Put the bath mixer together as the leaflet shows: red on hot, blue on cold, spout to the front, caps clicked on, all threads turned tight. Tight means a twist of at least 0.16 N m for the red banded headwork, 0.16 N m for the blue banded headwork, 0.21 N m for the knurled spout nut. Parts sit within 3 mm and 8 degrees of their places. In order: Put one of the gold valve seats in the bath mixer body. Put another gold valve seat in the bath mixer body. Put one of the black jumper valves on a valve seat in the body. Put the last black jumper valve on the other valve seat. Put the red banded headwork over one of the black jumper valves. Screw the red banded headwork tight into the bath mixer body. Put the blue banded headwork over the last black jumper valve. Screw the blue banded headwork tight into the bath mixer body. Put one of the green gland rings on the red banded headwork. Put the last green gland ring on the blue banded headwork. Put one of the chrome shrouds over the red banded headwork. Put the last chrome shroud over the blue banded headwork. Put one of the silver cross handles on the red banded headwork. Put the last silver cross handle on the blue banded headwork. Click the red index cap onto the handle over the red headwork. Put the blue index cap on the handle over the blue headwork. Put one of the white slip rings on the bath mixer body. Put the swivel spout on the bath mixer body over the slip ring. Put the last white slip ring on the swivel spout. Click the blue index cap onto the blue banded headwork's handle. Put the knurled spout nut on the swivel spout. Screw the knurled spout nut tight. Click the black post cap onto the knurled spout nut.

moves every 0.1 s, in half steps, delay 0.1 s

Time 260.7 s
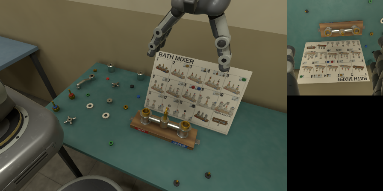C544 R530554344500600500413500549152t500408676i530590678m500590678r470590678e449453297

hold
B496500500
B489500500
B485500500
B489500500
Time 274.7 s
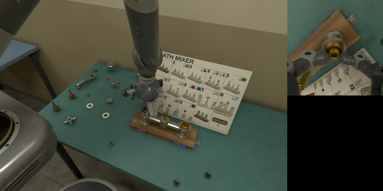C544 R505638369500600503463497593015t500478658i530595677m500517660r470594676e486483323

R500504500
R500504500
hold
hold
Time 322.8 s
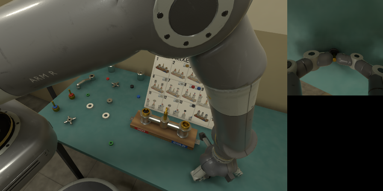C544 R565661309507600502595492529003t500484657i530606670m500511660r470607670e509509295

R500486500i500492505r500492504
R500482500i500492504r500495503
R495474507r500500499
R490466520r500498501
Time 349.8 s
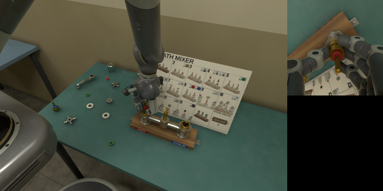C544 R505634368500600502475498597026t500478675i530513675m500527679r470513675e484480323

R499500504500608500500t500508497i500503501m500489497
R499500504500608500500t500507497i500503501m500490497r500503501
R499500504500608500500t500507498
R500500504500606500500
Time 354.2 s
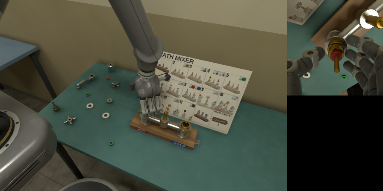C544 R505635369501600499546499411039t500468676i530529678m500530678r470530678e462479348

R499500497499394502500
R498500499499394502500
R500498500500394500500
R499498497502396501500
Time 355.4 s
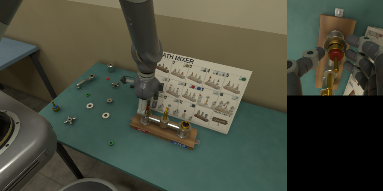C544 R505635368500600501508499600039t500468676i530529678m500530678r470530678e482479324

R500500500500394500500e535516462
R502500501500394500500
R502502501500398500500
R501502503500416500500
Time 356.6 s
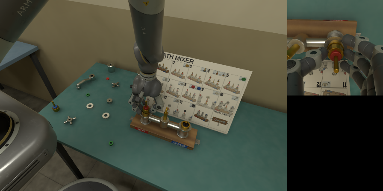C544 R505635369499600501409499541029t500475676i530521678m500527678r470521678e491484314

R498500499500504500500t500513495i500494498m500487497r500494498
R500500500500526500500t500511495i500496498m500489497r500496498
R498500499500552500500t500511496i500497499m500488497r500497499
R498498499500578500500m500487497
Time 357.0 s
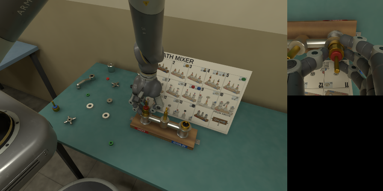C544 R506635368499600501416499554026t500477675i530516676m500526678r470516676e489483316

R498498499500596500500t500511496i500498500r500498500
R496500500500604500500t500513496m500486496r500498500
R497500501500606500500
R497498501500606500500t500512496
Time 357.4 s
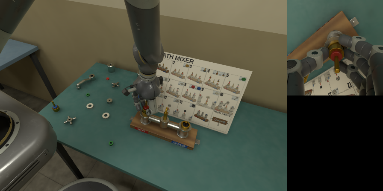C544 R505635368500600502475498597026t500477675i530514675m500526679r470514676e484480323

R497498501500606500500t500511496
R497500503500606500500t500509497i500501501m500489498r500501501
R499500504499606502500t500508498i500502501m500490498r500502501e475496531
R499500504499606502500t500507498r500502501
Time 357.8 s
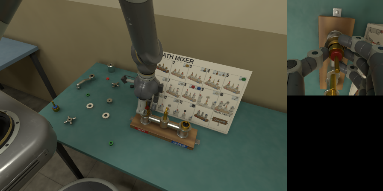C544 R505635368501600501555498584026t500477675i530515676m500526679r470514676e477478330

R499500504498606499500t500506498i500502500m500491497r500502500
R499500502498606499500t500506498r500502500
R499500502500606500500t500505499i500502501m500492498
R501500503500606500500t500505498m500490497e476502527
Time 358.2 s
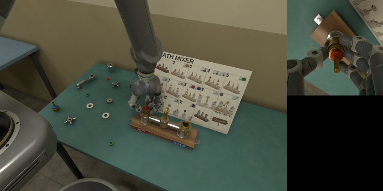C544 R504635369501600500599499516026t500476676i530517676m500526679r470516676e471478338

R501500503500606500500t500506498
R501500503500606500500
R501500503500604500500t500508497i500499499m500490497r500499500
R502500501500606500500m500489497
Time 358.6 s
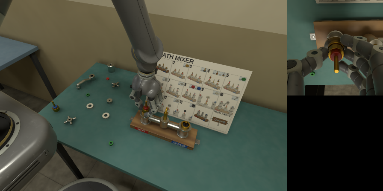C544 R505635369501600499584499446026t500476676i530518677m500526679r470517676e467478343

R502500501500606500500
R502500501498606499500i500499500
R502500501498604499500
R502500501500604500500e475510529
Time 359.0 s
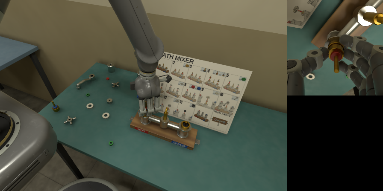C544 R505635369500600499507499400026t500476675i530517676m500526679r470516676e458481353

R503500499500602500500
R501500498500586500500
R500500500501562498500
R500500500500534500500
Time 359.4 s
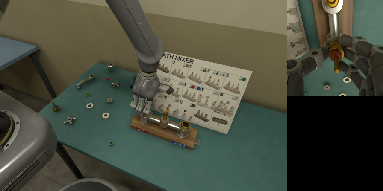C544 R505635369499600499440499420026t500476675i530516677m500526679r470516676e453483358

hold
R500500500
hold
Rt500505499m500491498
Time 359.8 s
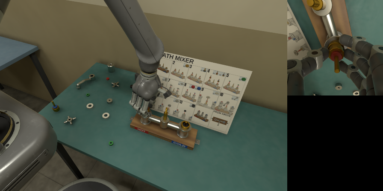C544 R505635369498600499433499426026t500476675i530516677m500526679r470516676e453484359

Rt500502499m500497499
Rt500499500i500501500m500501500r500501500
Rt500498500i500503500m500502500r500503500
Rt500497500i500504500m500503500r500504500
Rt500496500i500505500m500504500r500505500
Rt500493500i500510501m500505499r500510501
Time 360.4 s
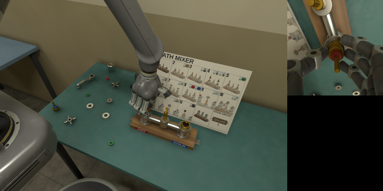C544 R505635369499600500433499426033t500473676i530520677m500529679r470519676e453484359

Rt500495500i500509501m500501499r500510501
Ri500508501r500508501
hold
R500500500500496500500
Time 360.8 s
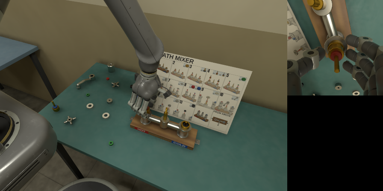C544 R505635369499600500433499426039t500468676i530529678m500531678r470529677e453484359

R500500500500476500500
R500500500500450500500
R500500500500422500500
R498500499500402500500e531484467
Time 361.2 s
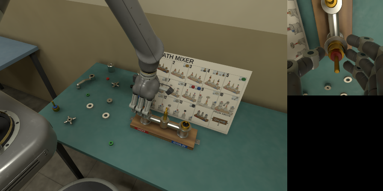C544 R505635369499600499456499410039t500468676i530530678m500531678r470529678e454483357

R498498499501394498500
R498498499500394500500
R498500499500394500500
R499500502500394500500
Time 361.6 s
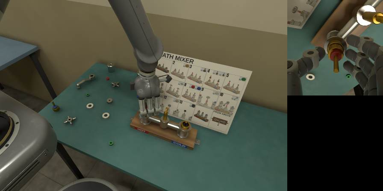C544 R505635369501600499546498411039t500468676i530530678m500531678r470529678e462479348

R498500499500396500500
R499500497499396502500
R499500497499394502500
R499500497502394501500
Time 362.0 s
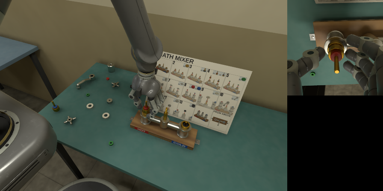C544 R505635369501600499596498474039t500468676i530530678m500531678r470529678e468478342

R499500497502396501500e534498460
R501498498500396500500
R503498499500394500500
R501500498499394502500
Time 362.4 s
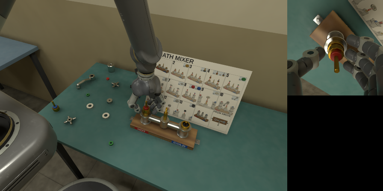C544 R505635369502600501585498553039t500468676i530530678m500531678r470529678e474478334

R501502498499396502500
R503500499500396500500
R502500501500394500500
R500500500500394500500
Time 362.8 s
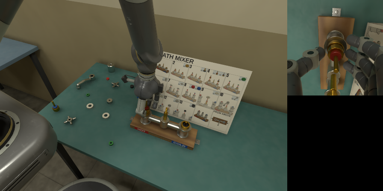C544 R505635369501600501518499598039t500468676i530530678m500531678r470529678e481479326

R501500498500396500500e534512460
R503500499500394500500
R502500501500396500500
R500500500499400502500
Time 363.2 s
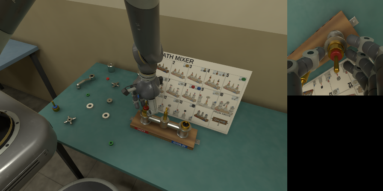C544 R505635368500600501440499580039t500468676i530530678m500531678r470529678e488482318

R502500501500414500500
R502500501500436500500t500504500i500497500m500496500r500497500
R499500502500466500500t500512500i500489500m500488500r500489500
Rm500488500
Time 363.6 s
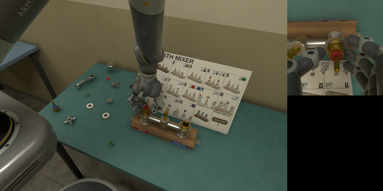C544 R505635369499600501409499542032t500471676i530527678m500527678r470527678e491484314

Rt500511500i500489500m500496500r500489500
R501500498t500505497i500500499m500496498r500501499
Rt500515493i500497498m500490496r500498498
Rt500524488i500493496m500483494r500493496
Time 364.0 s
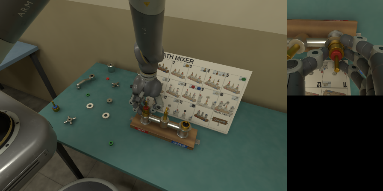C544 R506635369499600501409499541027t500476676i530519677m500527679r470519677e491484314

Rt500524488m500482494
R497500501500504500500t500526488i500491497m500479493r500490497
R496498500500526500500m500478493
R496498500500552500500t500524489m500477493
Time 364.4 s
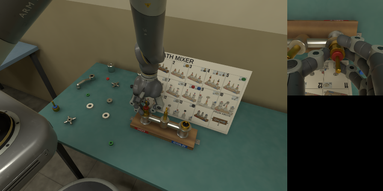C544 R506635368499600501411499545024t500479674i530510674m500527678r470510674e491484314

R493498501500578500500m500476493
R493498501498598499500i500499500
R492498503498606499500
R494498504500608500500
